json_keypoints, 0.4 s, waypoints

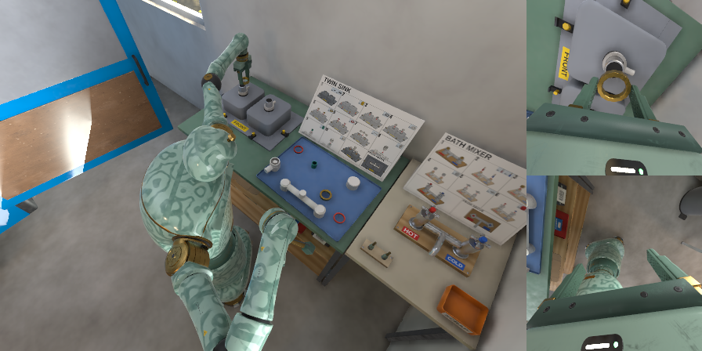R 366 -189 292, 0 0 -100, 0 -100 0, 110. L 119 805 202, 0 0 -100, 42 91 0, 56. Base. Camera 367 -426 1067, -8 56 -83, 100 10 -3
{"right": {"points": [365.8, -189.0, 411.8, 365.7, -124.0, 291.8, 365.6, -254.0, 291.8]}, "left": {"points": [118.7, 805.4, 322.4, 135.0, 839.9, 202.5, 103.3, 770.7, 202.4]}, "base": [0.0, 0.0, 0.000]}

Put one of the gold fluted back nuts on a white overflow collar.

{"right": {"points": [365.8, -189.3, 411.7, 365.7, -124.3, 291.7, 365.7, -254.3, 291.7]}, "left": {"points": [101.6, 809.8, 300.6, 116.0, 840.0, 180.6, 88.2, 779.3, 180.6]}}
